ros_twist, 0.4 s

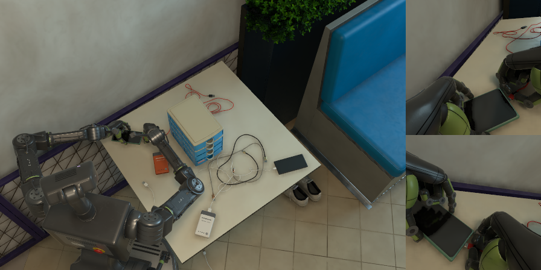R 565 21 -1, -9 30 -95, 94 33 1, 1, tips 16 34 107, 19 56 108, 7 45 63, -10 43 56, -22 42 51. L 552 108 14, 4 -41 -91, -100 -7 -2, 47, tips 18 -4 124, 15 -86 125, 6 -45 63, -10 -43 56, -22 -42 51. Base. Camera -366 -558 1812, 48 14 -86, 25 -97 -2

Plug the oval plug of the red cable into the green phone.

right_twist: {linear: {x: -0.008, y: 0.000, z: 0.000}, angular: {x: 0.00, y: 0.01, z: -0.42}}
right_gripper: {position: 0.000}
right_thumb: {thumb_x: 0.000, thumb_y: 0.000, thumb_z: 0.000}
right_index: {index_x: 0.000, index_y: 0.000, index_z: 0.000}
right_middle: {middle_x: 0.000, middle_y: 0.000, middle_z: 0.000}
right_ring: {ring_x: 0.000, ring_y: 0.000, ring_z: 0.000}
right_little: {little_x: 0.000, little_y: 0.000, little_z: 0.000}
left_twist: {linear: {x: 0.000, y: 0.000, z: 0.000}, angular: {x: 0.00, y: 0.00, z: 0.00}}
left_gripper: {position: 0.032}
left_thumb: {thumb_x: 0.000, thumb_y: 0.000, thumb_z: 0.000}
left_index: {index_x: 0.000, index_y: 0.000, index_z: 0.000}
left_middle: {middle_x: 0.000, middle_y: 0.000, middle_z: 0.000}
left_ring: {ring_x: 0.000, ring_y: 0.000, ring_z: 0.000}
left_little: {little_x: 0.000, little_y: 0.000, little_z: 0.000}
cmd_vel: {linear: {x: 0.000, y: 0.000}, angular: {z: 0.000}}
